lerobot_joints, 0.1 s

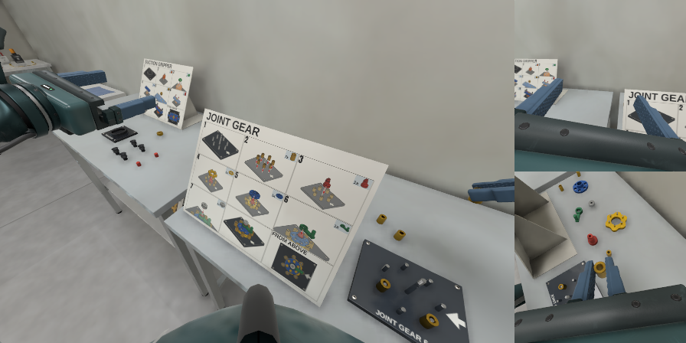R joints 65 120 -58 126 -51 52 -35, 343 -390 1063, 57 41 -71, 59 -81 0, 17. L joints 27 77 -5 135 -129 39 26, 482 256 1191, 92 -38 -7, -38 -88 -27, 110. Torso joints 358. Base. Camera 114 1 1296, 77 0 -64, 1 -100 0
{"right_j1.pos": 65.2, "right_j2.pos": 120.4, "right_j3.pos": -58.3, "right_j4.pos": 126.1, "right_j5.pos": -50.6, "right_j6.pos": 51.8, "right_j7.pos": -34.8, "right_grip.pos": 15, "left_j1.pos": 27.2, "left_j2.pos": 76.8, "left_j3.pos": -4.6, "left_j4.pos": 134.6, "left_j5.pos": -129.1, "left_j6.pos": 39.4, "left_j7.pos": 26.0, "left_grip.pos": 100, "t1.pos": 358.0, "forward.pos": 0.0, "left.pos": 0.0, "turn_left.pos": 0.0}

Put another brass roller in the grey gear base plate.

{"right_j1.pos": 71.6, "right_j2.pos": 125.7, "right_j3.pos": -72.6, "right_j4.pos": 127.0, "right_j5.pos": -45.7, "right_j6.pos": 51.8, "right_j7.pos": -51.2, "right_grip.pos": 1, "left_j1.pos": 27.2, "left_j2.pos": 76.7, "left_j3.pos": -4.7, "left_j4.pos": 134.6, "left_j5.pos": -129.3, "left_j6.pos": 39.5, "left_j7.pos": 26.1, "left_grip.pos": 100, "t1.pos": 358.5, "forward.pos": -0.2, "left.pos": 0.0, "turn_left.pos": 0.0}
